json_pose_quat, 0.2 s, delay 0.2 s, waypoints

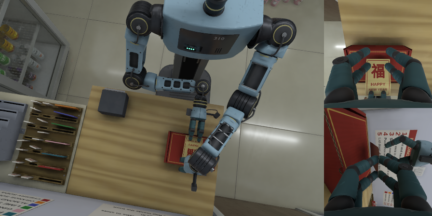R 441 22 981, 98 -5 -18, 18 -1 98, 0, tips 19 -4 131, 19 6 131, -19 5 131, -19 -6 130. L 564 16 1001, 14 -1 -99, -4 -100 0, 30, tips 19 23 131, 19 -23 131, -19 -24 131, -19 23 131. Base. Camera 531 -107 1919, -21 -3 -98, -12 99 0
{"right": {"position": [0.441, 0.022, 0.981], "rotation": [0.464, 0.555, 0.531, 0.442], "gripper": 0.000, "thumb": [0.019, -0.004, 0.131], "index": [0.019, 0.006, 0.131], "middle": [-0.019, 0.005, 0.131], "ring": [-0.019, -0.006, 0.130]}, "left": {"position": [0.564, 0.016, 1.001], "rotation": [0.001, 0.997, -0.021, 0.071], "gripper": 0.030, "thumb": [0.019, 0.023, 0.131], "index": [0.019, -0.023, 0.131], "middle": [-0.019, -0.024, 0.131], "ring": [-0.019, 0.023, 0.131]}, "base": [0.000, 0.000, 0.000]}

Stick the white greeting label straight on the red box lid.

{"right": {"position": [0.444, 0.023, 0.954], "rotation": [0.424, 0.586, 0.559, 0.406], "thumb": [0.019, 0.013, 0.121], "index": [0.019, -0.021, 0.113], "middle": [-0.019, -0.022, 0.114], "ring": [-0.019, 0.018, 0.115]}, "left": {"position": [0.536, 0.018, 0.974], "rotation": [0.001, 1.000, -0.021, 0.021], "gripper": 0.029, "thumb": [0.018, 0.023, 0.131], "middle": [-0.019, -0.023, 0.131]}, "base": [0.001, 0.000, 0.000]}
